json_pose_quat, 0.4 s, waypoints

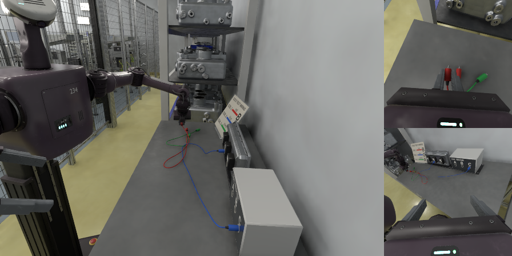R 333 -301 1174, 46 69 -56, 73 -65 -21, 110. L 338 706 903, -17 54 -82, 95 32 2, 16. Base. Camera 677 -549 1433, -19 90 -40, 97 22 3
{"right": {"position": [0.333, -0.301, 1.174], "rotation": [0.273, -0.826, -0.315, -0.380], "gripper": 0.110}, "left": {"position": [0.338, 0.706, 0.903], "rotation": [0.236, -0.557, -0.776, -0.179], "gripper": 0.016}, "base": [0.000, 0.000, 0.000]}

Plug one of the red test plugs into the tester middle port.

{"right": {"position": [0.333, -0.302, 1.174]}, "left": {"position": [0.394, 0.573, 0.923], "rotation": [0.102, -0.671, -0.691, -0.248], "gripper": 0.000}}
